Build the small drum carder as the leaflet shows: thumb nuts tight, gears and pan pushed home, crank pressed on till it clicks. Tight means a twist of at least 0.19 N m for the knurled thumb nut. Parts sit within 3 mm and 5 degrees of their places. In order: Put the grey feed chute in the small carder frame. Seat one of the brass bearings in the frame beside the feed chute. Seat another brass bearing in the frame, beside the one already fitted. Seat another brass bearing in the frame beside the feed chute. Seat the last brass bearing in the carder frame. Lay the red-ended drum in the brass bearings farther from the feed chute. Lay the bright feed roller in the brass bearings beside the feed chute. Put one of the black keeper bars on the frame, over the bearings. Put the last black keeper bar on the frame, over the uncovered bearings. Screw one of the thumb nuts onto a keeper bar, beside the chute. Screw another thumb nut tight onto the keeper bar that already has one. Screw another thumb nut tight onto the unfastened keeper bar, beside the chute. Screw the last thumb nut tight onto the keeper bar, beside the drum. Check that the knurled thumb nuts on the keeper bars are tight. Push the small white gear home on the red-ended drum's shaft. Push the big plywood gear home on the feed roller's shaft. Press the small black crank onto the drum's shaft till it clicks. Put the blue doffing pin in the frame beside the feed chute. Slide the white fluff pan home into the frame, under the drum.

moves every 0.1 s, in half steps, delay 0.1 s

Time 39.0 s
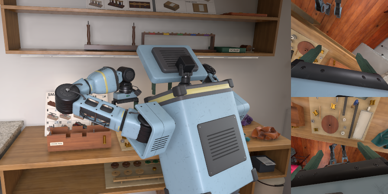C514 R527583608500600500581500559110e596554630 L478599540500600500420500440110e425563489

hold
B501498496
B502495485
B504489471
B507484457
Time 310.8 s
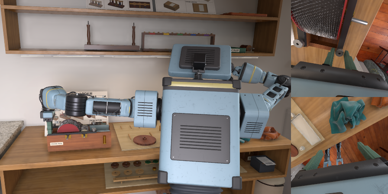C514 R624598614500600500600500491110e692562581 L370634574499600501532502405030e425578519

L500500498502396498500
L500500500502398498500
L500500500500398500500
L500500500500406500500
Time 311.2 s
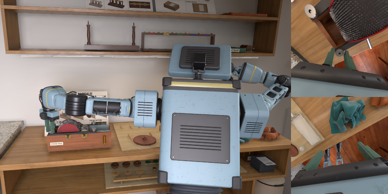C514 R624598614500600500600500491110e692562581 L370634573499600502590501455030e425578518

L500500500502440500500
L500500500
L500500500500498500500
L500500500500500500489
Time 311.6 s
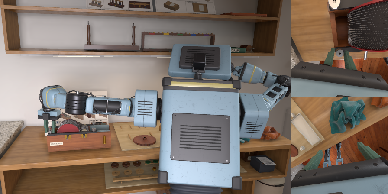C514 R624598614500600500600500491110e692562581 L370634573499600502600501490030e425576519

hold
hold
hold
L500500500500508500500
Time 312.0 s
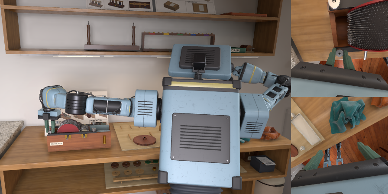C514 R624598614500600500600500491110e692562581 L370634573499600502600501490023e425576519

L500500500498546500500
L500500500498588500500e498512500
L500500500498606500500
L500500500500608500500
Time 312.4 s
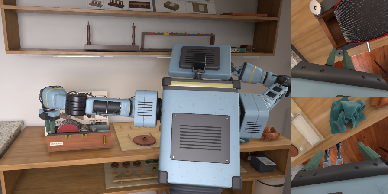C514 R624598614500600501600500491110e692562581 L370634573499600501586501448023e425578519

L500500500500610500500
L500500500498610502500
L500500500498610502500e500508500
L500500500498610500500
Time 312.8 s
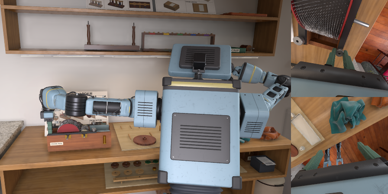C514 R624598614500600500600500491110e692562581 L370634574499600502520502402023e425578518

L500500500498610500500
L500500500498610500500
L500500500498610502500
L500500500498608502500e500506498
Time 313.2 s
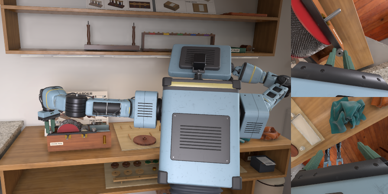C514 R624598614500600501600500491110e692562581 L370634574500600502441501419023e424579519

L500500498498610500500
L500500498498610500500
L500500498498610500500
L500500498498610502500e498510500
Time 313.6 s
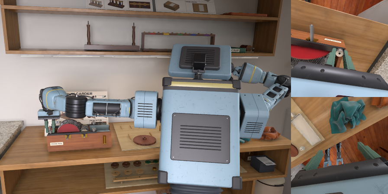C514 R624598614500600500600500491110e692562581 L370634574500600502401500490023e424580519

L500500500500608502500
L498500500500608500500
L498500498498610500500
L498500498498610502490
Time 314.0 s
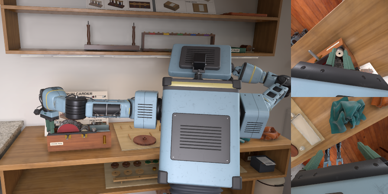C514 R624598614500600500600500491110e692562581 L370634574500600502425499566023e424581519

L498500500498610502500
L498500500500610502500e500508498
L498500500500610502500
L498500500498602502500
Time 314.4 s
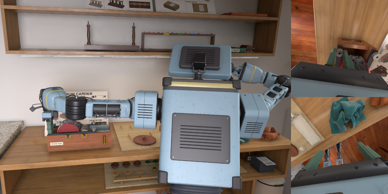C514 R624598614500600500600500491110e692562581 L370635573500600501498499600023e424582519

L498500500500564502500
hold
hold
hold
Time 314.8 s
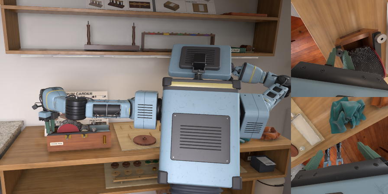C514 R624598614500600500600500491110e692562581 L370635573499600501536499593023e424582518

L498500500500500500515
L498500500500500500508
hold
hold
L502500502500474500500
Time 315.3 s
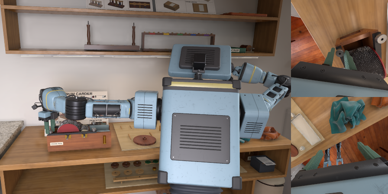C514 R624598614500600500600500491110e692562581 L370635573500600501537499593031e424582518

L502500500500432500500
L500500500500404500500e500502500
L498500500502394500500
L500500500502392500500
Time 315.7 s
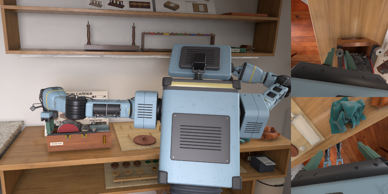C514 R624598614500600500600500491110e692562581 L370634573499600501494499600031e424582518

L500500500500392498500
L500500500502392498500
L500500500502392500500e500502498
L500500498500392500500
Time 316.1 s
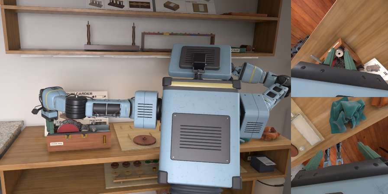C514 R624598614500600500600500491110e692562581 L370635574500600502423499564031e424581519

L502500500500394498500
L500500502502392498500
L500500502502392500500e500498500
L500500500500392500500
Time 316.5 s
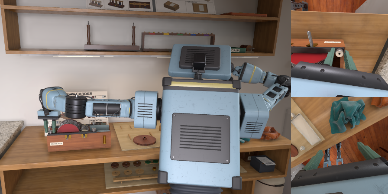C514 R624598614500600500600500491110e692562581 L370635574500600502401500488031e424580519

L500500500502394498500
L500500500502394498500e500500498
L500500500502392500500
L500500500500392500500
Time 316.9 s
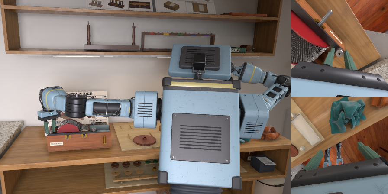C514 R624598614500600500600500491110e692562581 L370634573500600502441501420031e424580518

L500500500500394498500
L500500500502392498500e500500500
L500500500502392500500
L500500500502394500500
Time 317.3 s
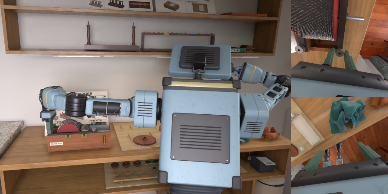C514 R624598614500600500600500491110e692562581 L370634574500600502518502402031e424579518

L500500500502394500500
L500500500500392500500
L500500500500392498500e500500502
L500500500502392498500
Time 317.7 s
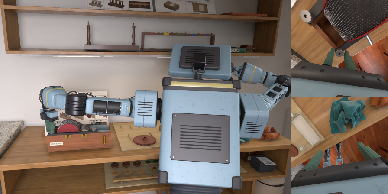C514 R624598614500600500600500491110e692562581 L370634573499600502578502437031e425577519

L500502500502392500500
L500500500500418500500
L500500500500460500500
L500500500
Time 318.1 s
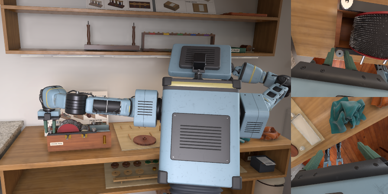C514 R624598614500600500600500491110e692562581 L370635574499600501599501517031e425576519

hold
L500500500500502500489
hold
hold
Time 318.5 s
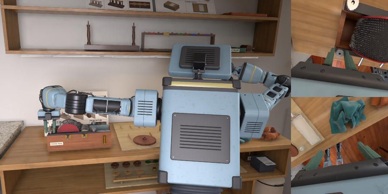C514 R624598614500600500600500491110e692562581 L370635574499600501598501521030e425576519

hold
L500500500500522500500
L500500500500564500495
L500500500500592500500e500510498
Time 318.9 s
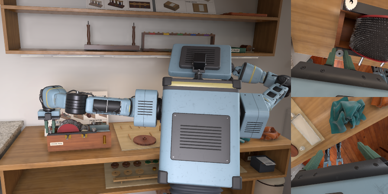C514 R624598614500600500600500491110e692562581 L370635574499600501599501515024e425576519

L500500500500600502500
L500500500498602502500
L500500500498602502500
L500500500498602500500
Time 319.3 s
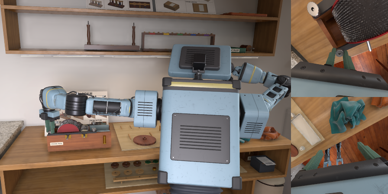C514 R624598614500600501600500491110e692562581 L370635574499600502583502445024e425578518

L500500500498602500500e498510500
L500500500500602500500
L500500500500602500500
L500500500498602500500
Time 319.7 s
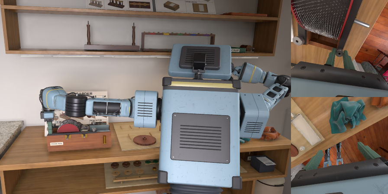C514 R624598614500600501600500491110e692562581 L370635574499600502521502402024e425579518

L500500500498600502500
L500500500498602502500e500508500
L500500500498602500500
L500500500498602500500
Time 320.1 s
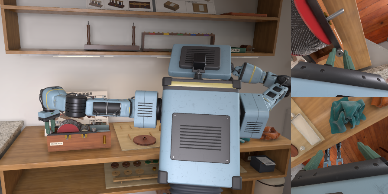C514 R624598614500600500600500491110e692562581 L370635574499600502456501410024e425580518

L500500500500602500500
L500500500500602502500
L500500500500600502500e501508496
L500500500498600502500
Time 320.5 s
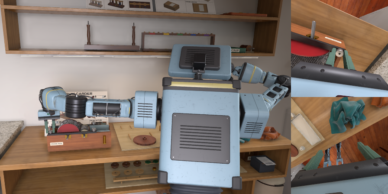C514 R624598614500600501600500491110e692562581 L370635574500600502403500476024e424580518

L500500500498602500500
L500500500498602500500
L500500500500602502500
L498500500500600502500e500506498
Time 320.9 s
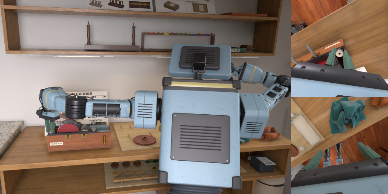C514 R624598614500600500600500491110e692562581 L370635574500600501414499551024e424581519

L498500500498602500500
L498500500498602500490
L500500500500602502500
L500500500500602502500e501506496
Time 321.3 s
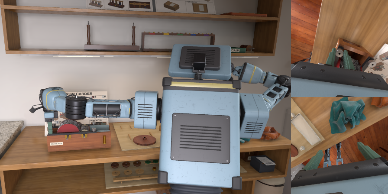C514 R624598614500600500600500491110e692562581 L370635574500600501473499596024e424582519

L498500500500602500500
L498500500498580500500
L500500500500538502500
hold
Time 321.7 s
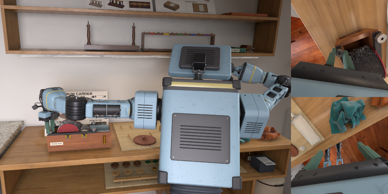C514 R624598614500600500600500491110e692562581 L370635574500600501542499591023e424582519

hold
hold
L500498500498500500515
L500498500500500500507
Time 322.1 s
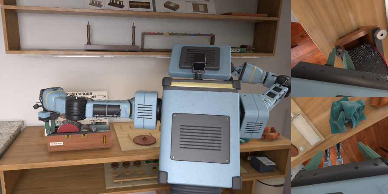C514 R624598614500600500600500491110e692562581 L370635573499600501546499589023e424582518

L500500500500500500500
hold
L500500500500476500500
L500500500502432500500
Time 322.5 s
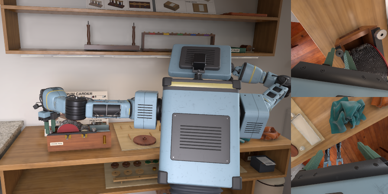C514 R624598614500600500600500491110e692562581 L370635573499600501546499589030e424582518

L500500500502404498500e500502500
L500500500502394498500
L500500500502392498500
L500500500502394500500
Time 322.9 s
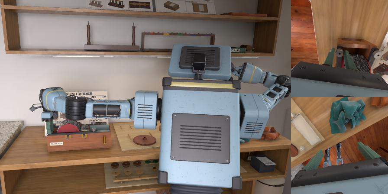C514 R624598614500600500600500491110e692562581 L370635573499600502484498599030e424582518

L500500500500394500500e500502500
L500500500500394498500
L500500500502394498500
L500500500502392500500
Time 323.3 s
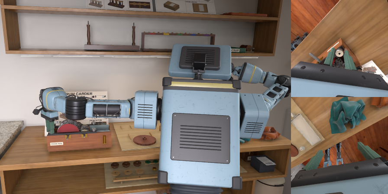C514 R624598614500600501600500491110e692562581 L370635573499600502418499557030e424582518

L500500500502392500500
L500500500502394498500e500502500
L500500500502394498500
L500500500502394500500
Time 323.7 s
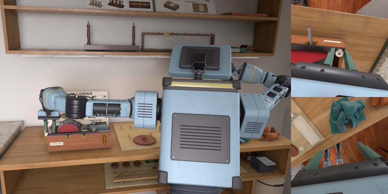C514 R624598614500600500600500491110e692562581 L370635573499600502402499480030e425581518

L500500500502394500500
L500500500502394498500
L500500500502392498500e500500500
L500500500502394500500
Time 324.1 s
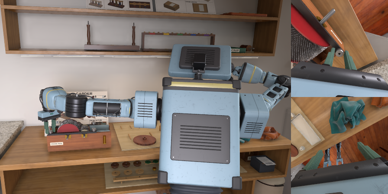C514 R624598614500600500600500491110e692562581 L370635573499600502447501415030e425579518

L500500500502394500500
L500500500502394498500
L500500500502418498500
L500500500500460500500
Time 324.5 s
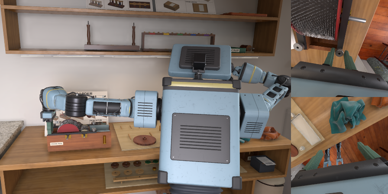C514 R624598614500600500600500491110e692562581 L370635573498600502525502403030e425578518

Le500506498
hold
L500500500500500500489
hold
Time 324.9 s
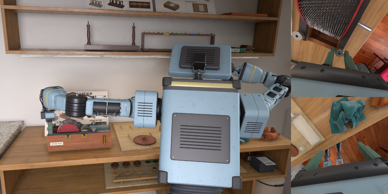C514 R624598614500600500600500491110e692562581 L370635573498600501542502409030e425579518

hold
L500500500
L500500500500524500500
L500500500500566500500
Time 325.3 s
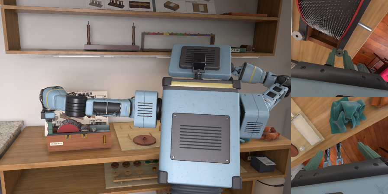C514 R624598614500600500600500491110e692562581 L370635573498600501542502409023e425579518

L500500500498596500500
L500500500498604500500
L500500500498604502500e500506498
L500500500498604502500
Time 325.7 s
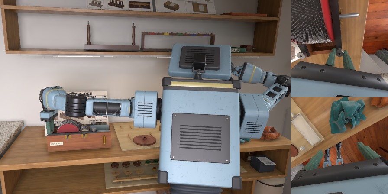C514 R624598614500600500600500491110e692562581 L370635574499600502481502402023e425579518

L500500500498606500500
L500500500498606500500
L500500500498604502500e500510498
L500500500498604502500
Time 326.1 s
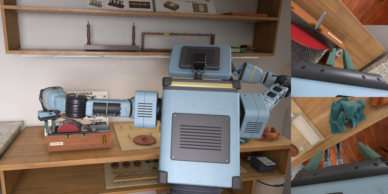C514 R624598614500600500600500491110e692562581 L370635574499600502422501437023e425580518

L500500500498606502500
L500500500498604502500
L498500500498604502500
L498500500498606502500e500506500
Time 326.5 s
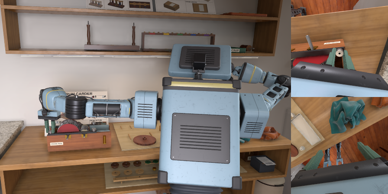C514 R624598614500600500600500491110e692562581 L370635574500600502402499521023e424581518

L498500500498606502500
L498500500498606502500
L498500500498604502490
L498500500500604502500e500506498
